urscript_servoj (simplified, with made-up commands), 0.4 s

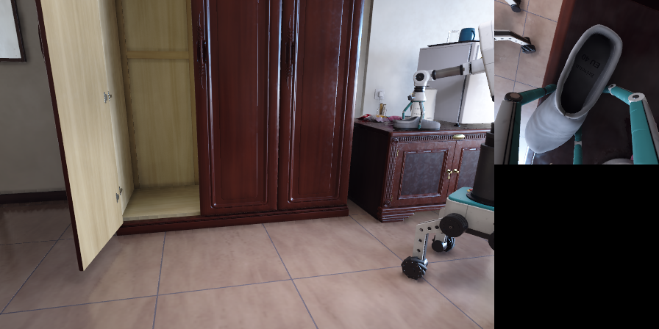R joints 70 73 -67 86 -99 79 -127, 553 -462 608, 0 0 -100, 75 -66 0, 97, tips 0 -53 202, 43 25 201, -51 34 203. Torso joints 164. Base. Camera -296 1604 906, 74 -62 -27, -64 -77 0
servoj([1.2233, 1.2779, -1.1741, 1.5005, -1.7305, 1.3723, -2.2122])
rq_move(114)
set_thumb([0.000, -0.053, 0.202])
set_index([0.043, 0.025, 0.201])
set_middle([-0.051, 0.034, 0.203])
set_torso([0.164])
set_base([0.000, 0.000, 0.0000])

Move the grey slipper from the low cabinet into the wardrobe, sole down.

servoj([1.2353, 1.2885, -1.1673, 1.5180, -1.7314, 1.3891, -2.2033])
rq_move(147)
set_thumb([0.000, -0.037, 0.201])
set_index([0.033, 0.018, 0.198])
set_middle([-0.042, 0.022, 0.202])
set_base([0.000, 0.000, 0.0002])
